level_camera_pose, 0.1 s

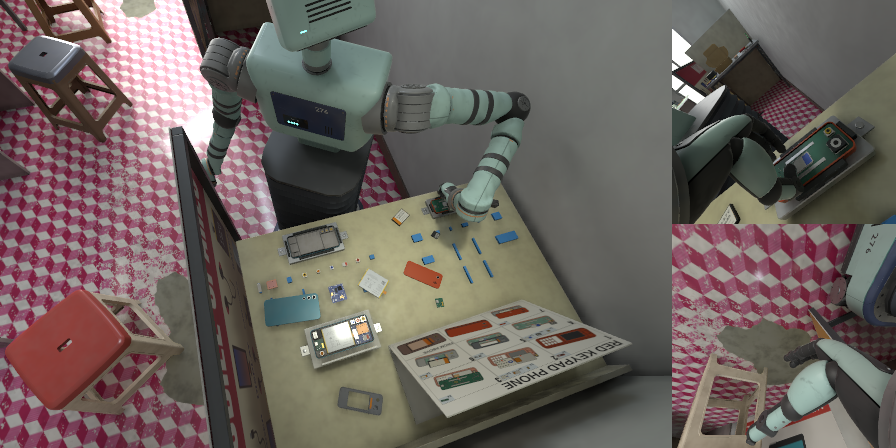R -526 1291 658, -72 27 -64, 47 87 -17, 81, tips 13 -10 103, 18 89 104, 3 90 105. L 395 905 506, 13 99 4, 33 0 -94, 10, tips 14 -24 90, 15 -55 92, 5 -37 62. Base. Camera 1759, 5 91 42, 100 -6 0
R369823414428527436547587483081t500500500i500500500m500500500 L599726376513599504533500406010t500500500i500500500m500500500 B500500500

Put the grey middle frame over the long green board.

L598722374512599504537500407027t499512502i498487501m500500499
